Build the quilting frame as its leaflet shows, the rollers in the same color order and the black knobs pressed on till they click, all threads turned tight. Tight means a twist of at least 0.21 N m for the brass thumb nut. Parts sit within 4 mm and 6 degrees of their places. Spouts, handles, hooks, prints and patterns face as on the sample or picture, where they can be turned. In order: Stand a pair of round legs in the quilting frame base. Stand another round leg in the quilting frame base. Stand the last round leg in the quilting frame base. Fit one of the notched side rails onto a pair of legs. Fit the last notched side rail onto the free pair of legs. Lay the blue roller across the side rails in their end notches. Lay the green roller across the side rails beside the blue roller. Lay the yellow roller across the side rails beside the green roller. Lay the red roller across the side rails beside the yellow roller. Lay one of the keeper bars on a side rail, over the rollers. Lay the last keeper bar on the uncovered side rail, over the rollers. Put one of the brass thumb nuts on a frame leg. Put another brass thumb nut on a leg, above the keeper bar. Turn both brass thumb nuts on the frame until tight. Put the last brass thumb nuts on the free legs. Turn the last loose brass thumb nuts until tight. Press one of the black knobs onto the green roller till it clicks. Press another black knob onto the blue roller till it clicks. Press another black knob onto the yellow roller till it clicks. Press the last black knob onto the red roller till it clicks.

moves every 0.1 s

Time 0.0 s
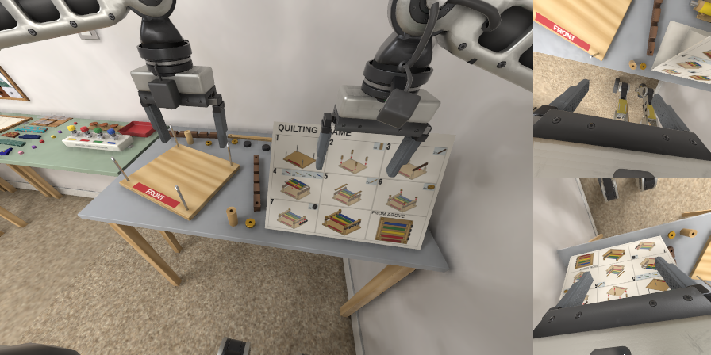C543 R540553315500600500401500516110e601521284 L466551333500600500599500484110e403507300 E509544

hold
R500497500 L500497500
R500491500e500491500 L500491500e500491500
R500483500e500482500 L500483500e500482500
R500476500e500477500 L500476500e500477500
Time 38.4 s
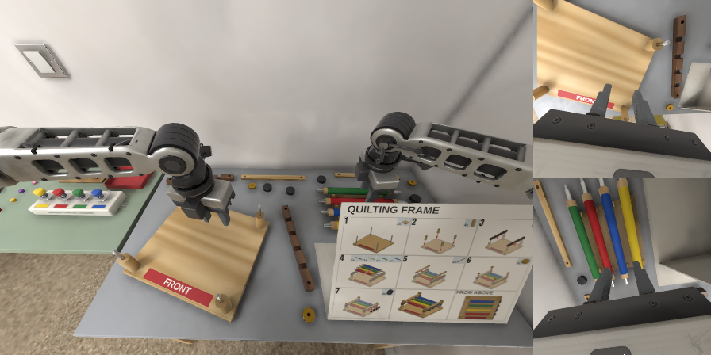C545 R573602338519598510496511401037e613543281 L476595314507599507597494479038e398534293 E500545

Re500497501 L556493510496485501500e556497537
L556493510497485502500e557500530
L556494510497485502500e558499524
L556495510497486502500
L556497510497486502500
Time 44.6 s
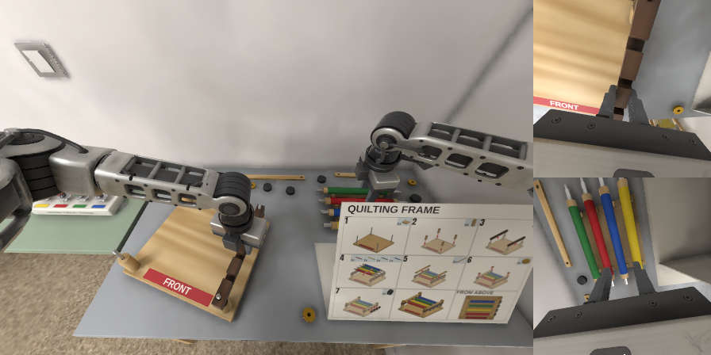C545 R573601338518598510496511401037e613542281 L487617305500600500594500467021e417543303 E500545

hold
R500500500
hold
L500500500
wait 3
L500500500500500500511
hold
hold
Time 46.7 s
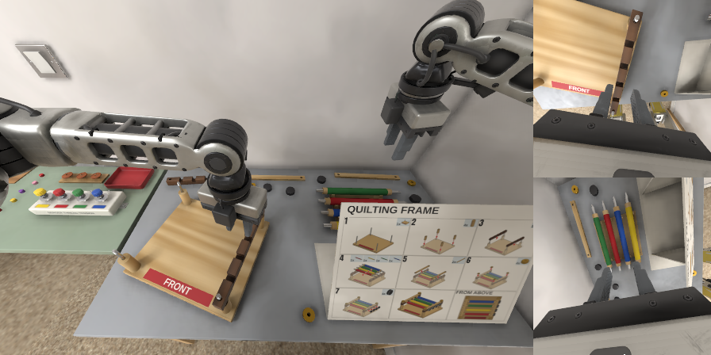C545 R573561338518598510496511401037e613525283 L487591305500600500594500466032e415530304 E500545

Re499492500
L500500500
hold
hold
R500500500
B500500498
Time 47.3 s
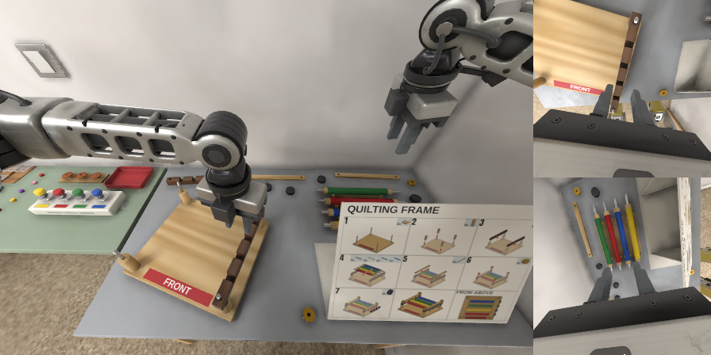C545 R573559338518598510496511401037e613522283 L487589305500600500594500466032e415528304 E500545

B499500490
B497500478
B496500465
R502500499 B495500453
L501500500 B494500442
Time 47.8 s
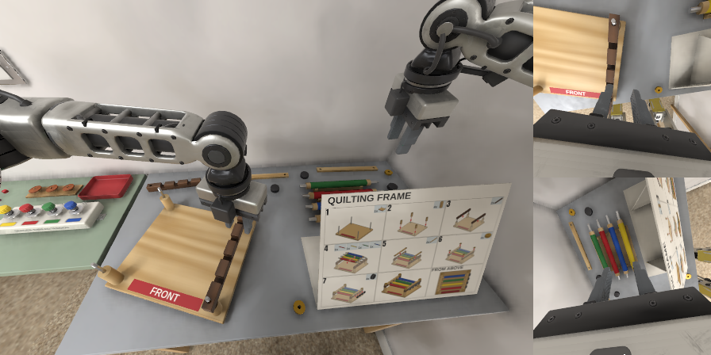C545 R573559337518598510496511401037e612522285 L487589305500600500594500466032e413528302 E500545

B493501434
L501500500500501500500 B492501429
R500500499500501500500 B492501425
B492500424
B492500426
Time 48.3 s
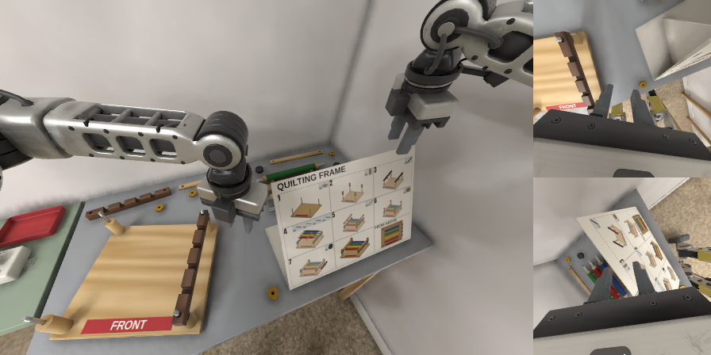C545 R573559337518598510495511401037e611522286 L487589305500600500594500466032e413529302 E500545

B493500430
B493501436
B494501445
B495500455
L499500500 B497500467
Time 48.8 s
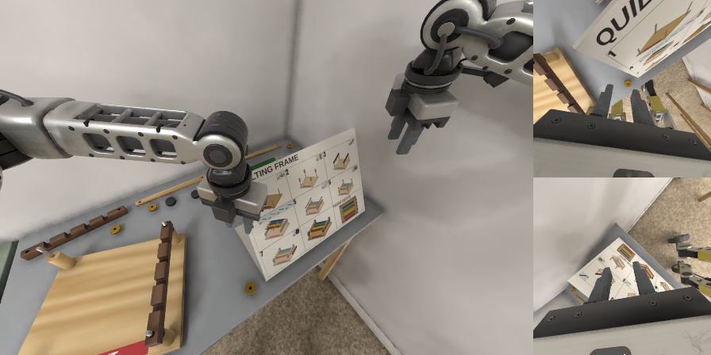C545 R573559337518598510495511401037e612522284 L487589305500600500594500466032e414529303 E500545

R499500501 B498500480
L499500500
R498500501500499500500 L499500500500499500500
hold
hold
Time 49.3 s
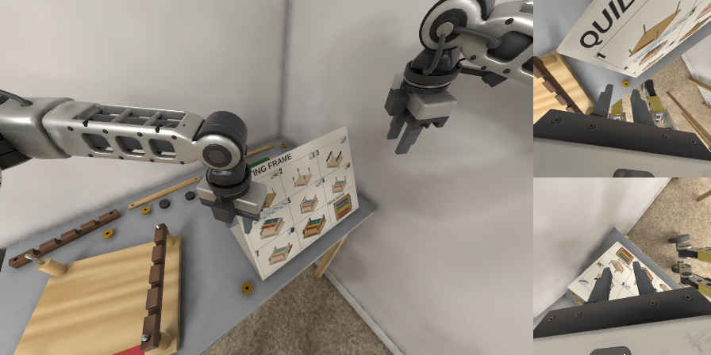C545 R573559338518598510496511401037e613522283 L487589305500600500594500466032e415529304 E500545

hold
L485502502500502500506
L468504504500504500500
L453506506500505500500
L446507508500506500500
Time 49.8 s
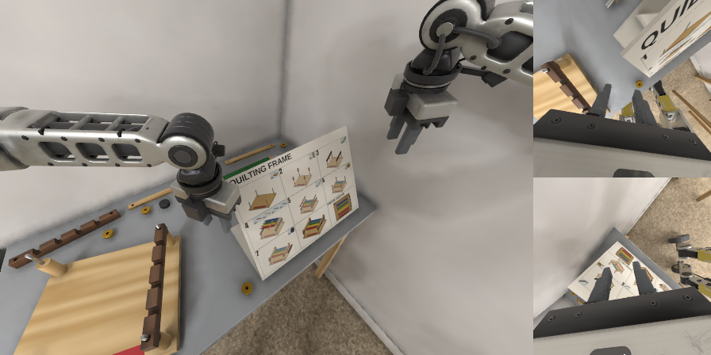C545 R573559338518598510496511401037e613522283 L472591308500600500592500461038e404529298 E500545

L443508508500506500500
L442508507500506500500
L441508508500506500500e464499457
L441507508500507501500e470499457
L442507509500507501500e475500459
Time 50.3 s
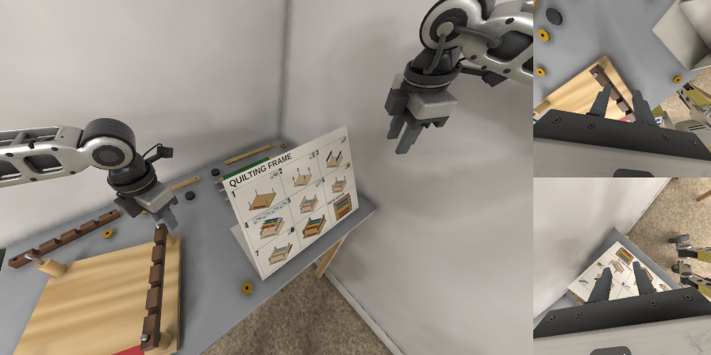C545 R573559338518598510496511401037e613522283 L440595312500600500587500450038e382530275 E500545

L442508508500506500500e480500461
L442508508500506500500
L442507508500507501500
L442507508500507501500
L442507508500507500500
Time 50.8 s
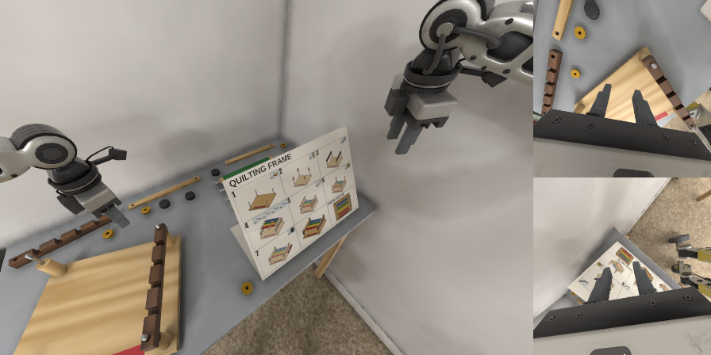C545 R573559338518598510496511401037e613522283 L408599317500600500580499440038e374531257 E500545

L442508508500507500500
L442508509501506501500
L442507508501506501500
L442507508500507501500
L442507509500507500500
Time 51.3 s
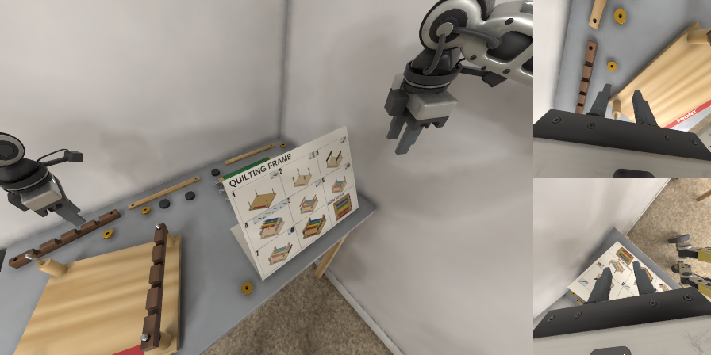C545 R573559338518598510496511401037e613522283 L377604322500600500573500431038e372532252 E500545

L442508509500507500500
L443508508500507501500e503500516
L446508508500506501500
L458510507501505501500
L473514504
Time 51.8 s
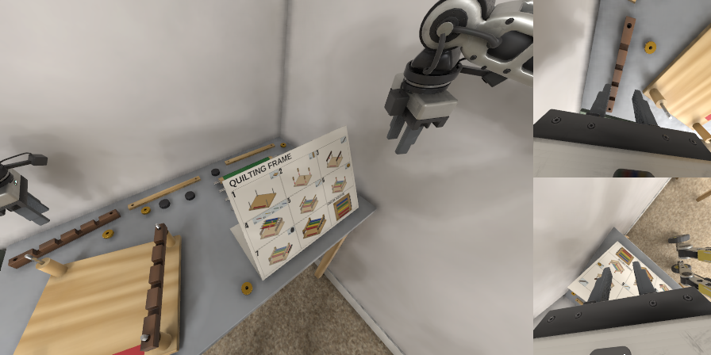C545 R573559338518598510496511401037e613522283 L350609325500600500565500424038e375533260 E500545

L487509503500502501500
L497503502
hold
hold
L500512500
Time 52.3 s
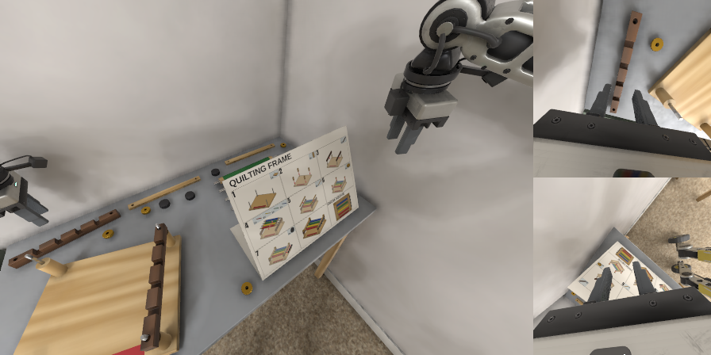C545 R573559338518598510496511401037e613522283 L348611326500600500564500423038e376534263 E500545

L500525500
L500537500
L500542500
L500542500
L500537500
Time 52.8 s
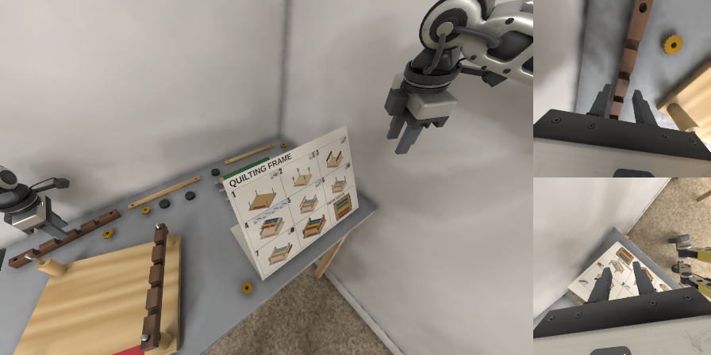C545 R573559338518598510496511401037e613522283 L348631326500600499564500423038e380543269 E500545

L500528500501500500500
L500518500
L500509500
hold
hold
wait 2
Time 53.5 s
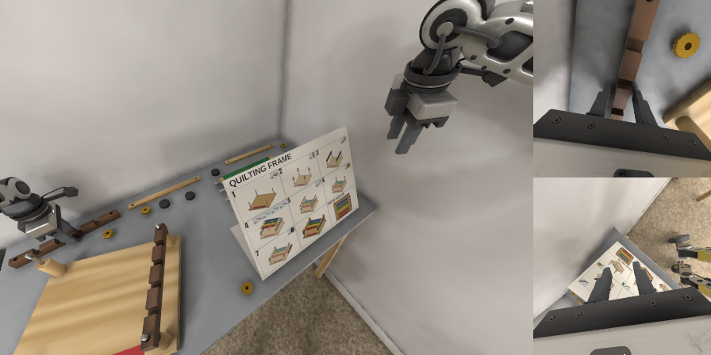C545 R573559338518598510496511401037e613522283 L348638326500600500564500423038e383549273 E500545

L500500500500500500462
hold
hold
hold
L500497500
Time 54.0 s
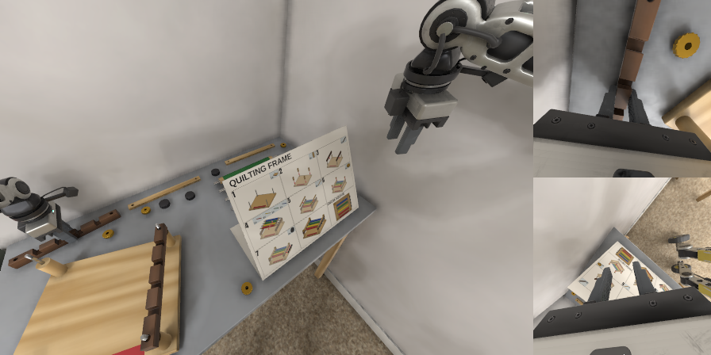C545 R573559338518598510496511401037e613522283 L348638326500600500564500423021e383549273 E500545

L500486500
L500471500e488478489
L500457498500499500500e485469483
L502449494500497499500
L507450483499490499500
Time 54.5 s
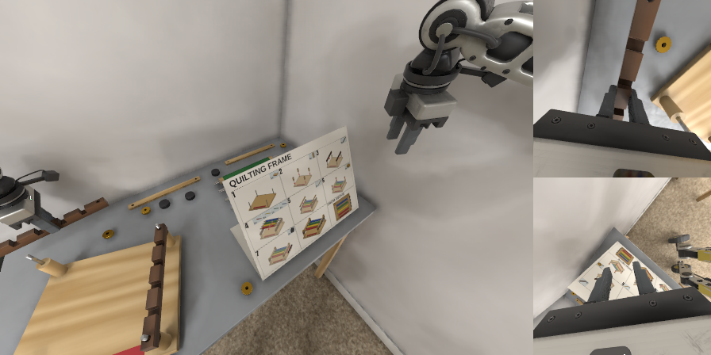C545 R573559338518598510496511401037e613522283 L349618324500600501567500426021e377538265 E500545

L512456472499483500500
L516467461500477500500
L519478454500472499500
L521484450500470499500
L522486450500469499500
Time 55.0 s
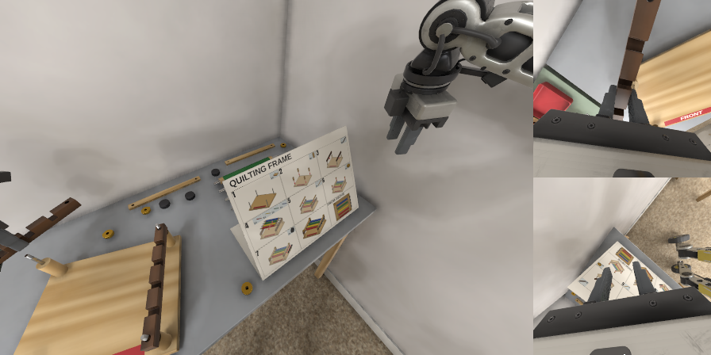C545 R573559338518598510496511401037e613522283 L358604301499600501594501465021e371530235 E500545

L522487449500469499500
L522487449499469499500e509498446
L521487449499469499500e515499448
L520489452500471499500e518498451
L515499463499478500500
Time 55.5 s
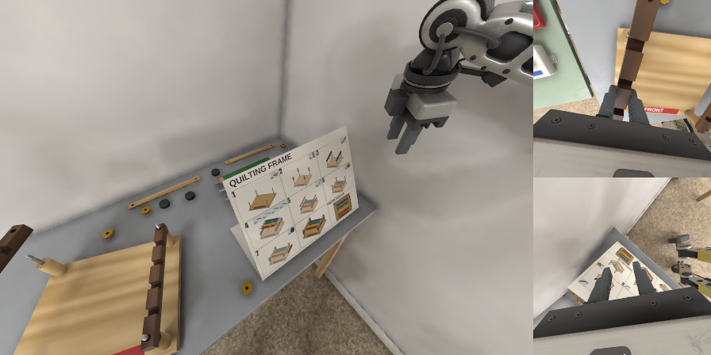C545 R573559338518598510496511401037e613522283 L369597275499600501598500520021e377529206 E500545

L510508477499486500500
L504508490499493499500
L501503497
L500500499500500500500
hold
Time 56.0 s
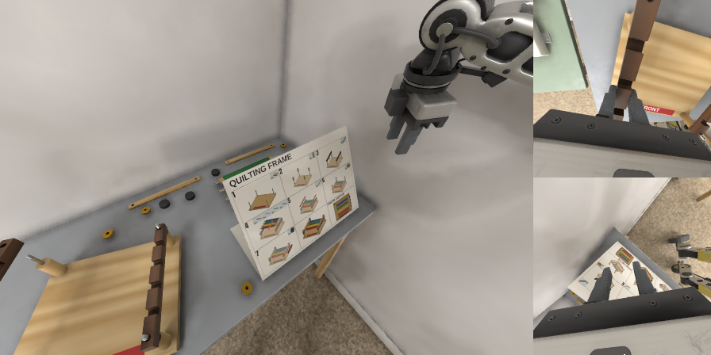C545 R573559338518598510496511401037e613522283 L371600271500600500596500528021e379528201 E500545

L500501500
L499508500
L499514500
L500514500
L500511500
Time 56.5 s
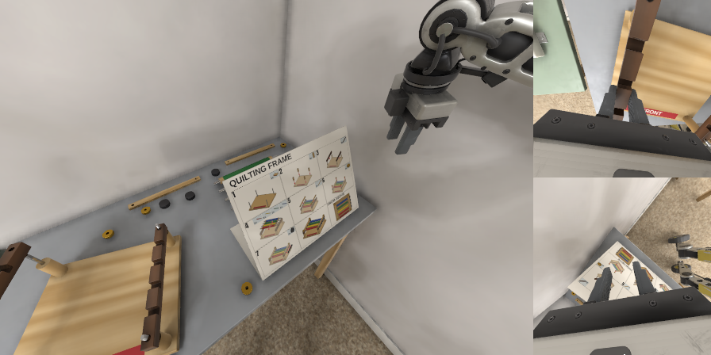C545 R573559338518598510496511401037e613522283 L370605271500600500596500528021e379528202 E500545

L500509500
L500508500
L500505500
hold
hold
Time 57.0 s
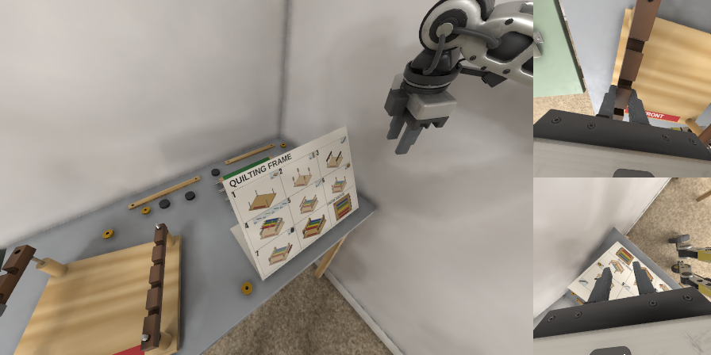C545 R573559338518598510496511401037e613522283 L370608271500600500596500528021e378528203 E500545

L500513500e498504503
L500525500e496505508
L500525501
L500518500
L500509500
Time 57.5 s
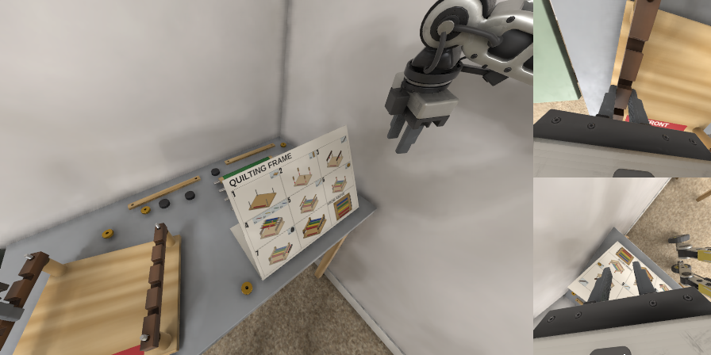C545 R573559338518598510496511401037e613522283 L370617271500600500596500528021e376529207 E500545

hold
hold
L500501500500500500511
hold
hold
hold
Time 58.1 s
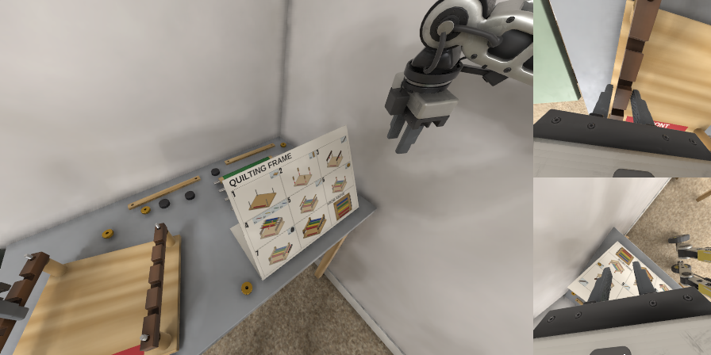C545 R573559338518598510496511401037e613522283 L370618271500600500596500528032e376529208 E500545

L500497500
L500486500
L502474501
L513466505
L525464510e502501496
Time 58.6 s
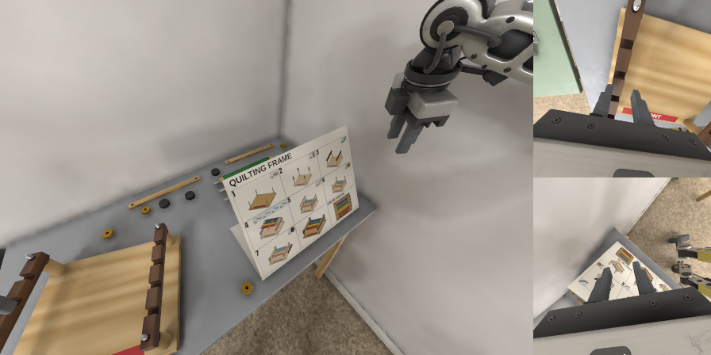C545 R573559338518598510496511401037e613522283 L374606272500600500596500528032e377527205 E500545

L537472516e497503506
L544481520e493503517
L548486521e489503524
L549486521
L548486521
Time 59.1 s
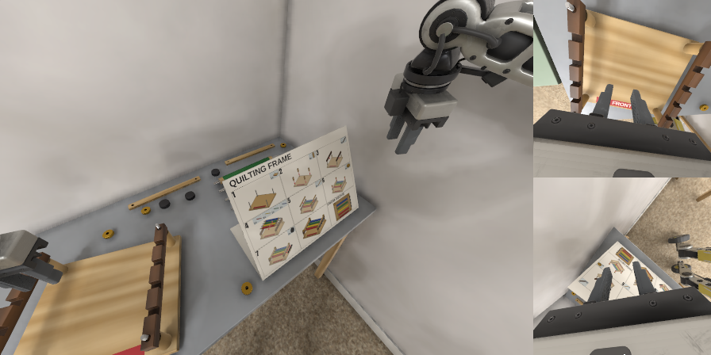C545 R573559338518598510496511401037e613522283 L398596283499600500596501528032e374529214 E500545

L548487520
L548487520
L546487520
L537489517
L527492512
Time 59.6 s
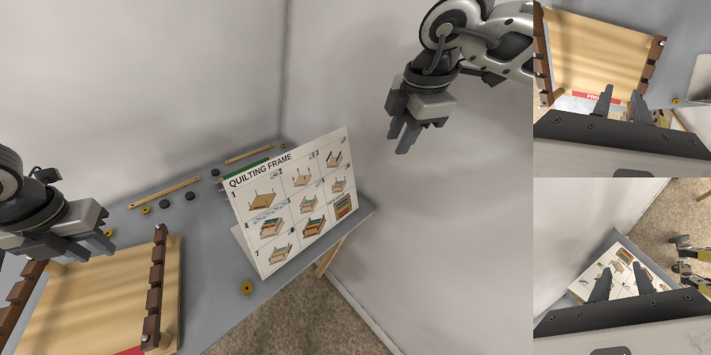C545 R573559338518598510496511401037e613522283 L421590292499600500596501528032e371530240 E500545

L515496506
hold
hold
hold
hold
hold
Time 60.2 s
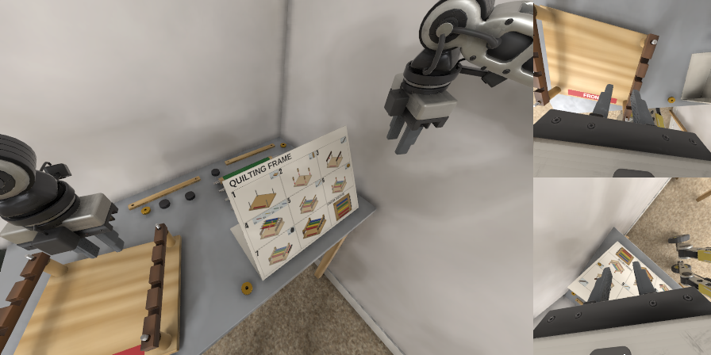C545 R573559338518598510496511401037e613522283 L424589293500600500596500528032e371530244 E500545

B500500503
B500500508
B500500513
B500500518
B500500524
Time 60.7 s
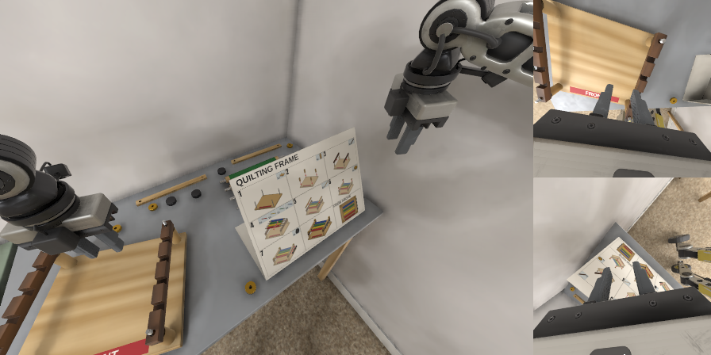C545 R573559338518598510496511401037e613522282 L424589293500600500596500528032e371530245 E500545

R499500500 B500500530
B500500535
B500500539
L500500499 B500500544
B500500548
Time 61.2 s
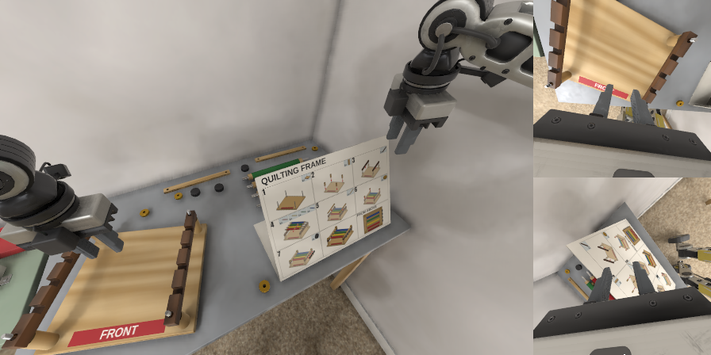C545 R573559338518598510496511401037e614522281 L424589293500600500596500528032e371530246 E500545

B500500553
R499500501 L499500500 B500500557
B500500562
B500500565
B500500569
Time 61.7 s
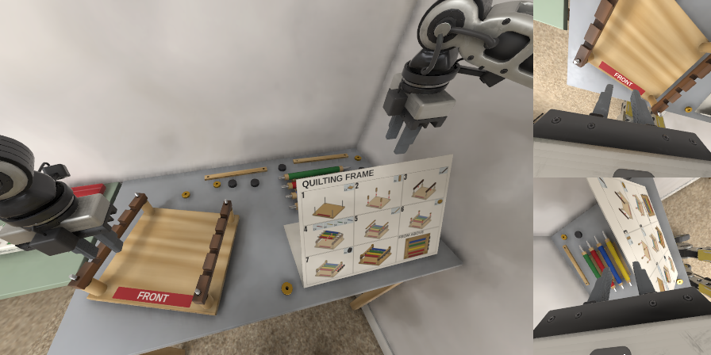C545 R573559338518598510496511401037e614522280 L423589293500600500596500528032e372530247 E500545

B500500572
B500500575
B500500577
B500500579
B500500581
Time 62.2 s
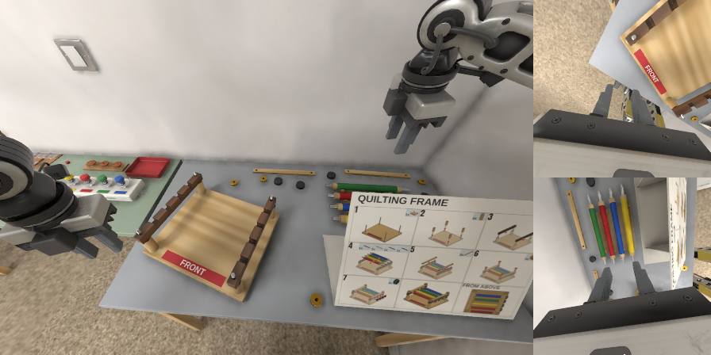C545 R573559338518598510496511401037e614522280 L423589293500600500596500528032e372530248 E500545

B500500583
B500500585
B500500586
B500500586
B500500586
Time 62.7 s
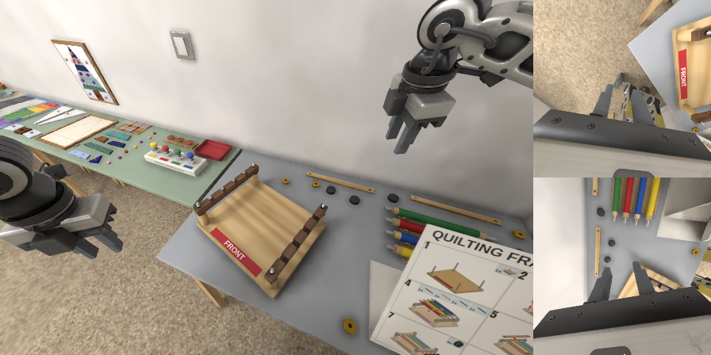C545 R573559338518598510496511401037e614522280 L423589293500600500596500528032e372530248 E500545

B500500586
B500500586
B500500585
B500500584
B500500582
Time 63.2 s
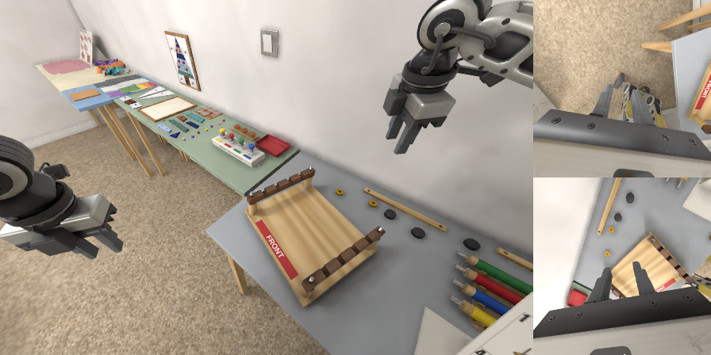C545 R573559338518598510496511401037e614522280 L423589293500600500596500528032e372530248 E500545

B500500580
B500500578
B500500576
B500500574
B500500571
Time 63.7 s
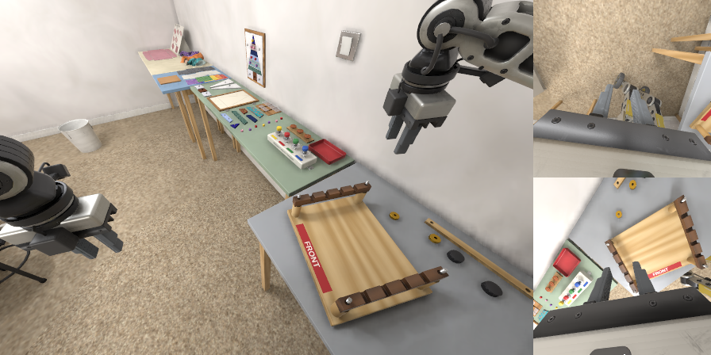C545 R573559338518598510496511401037e614522280 L423589293500600500596500528032e372530247 E500545

B500500567
B500500563
B500500559
B500500555
B500500551
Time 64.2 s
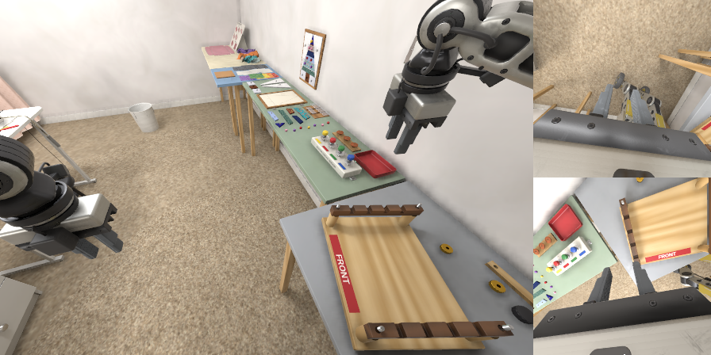C545 R573559338518598510496511401037e614522281 L423589293500600500596500528032e371530246 E500545

B500500546
R501500500 B500500542
B500500537
B500500532
L501500500 B500500526
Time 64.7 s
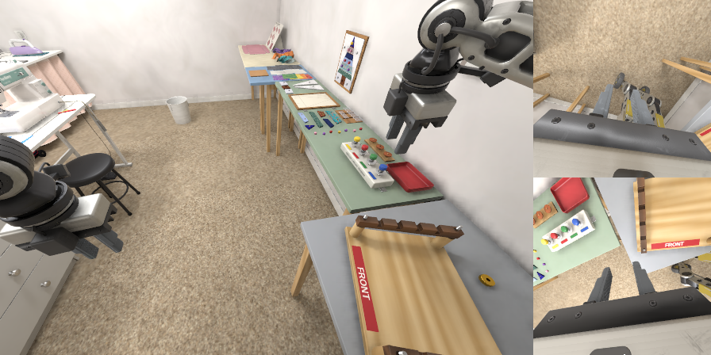C545 R573559338518598510496511401037e613522282 L423589293500600500596500528032e371530245 E500545

R500500499 B500500521
B500500516
R501500499 L500500501 B500500510
B500500505
B495500499
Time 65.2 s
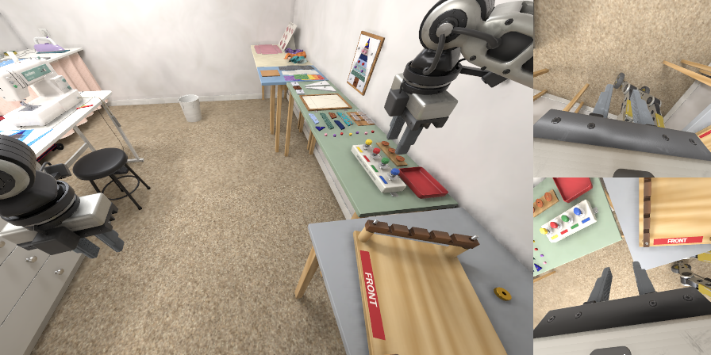C545 R573559337518598510496511401037e613522283 L424589293500600500596500528032e371530244 E500545

B484500492
B469500485
B456501479
L501499498 B447501475
R500499499 B441502472
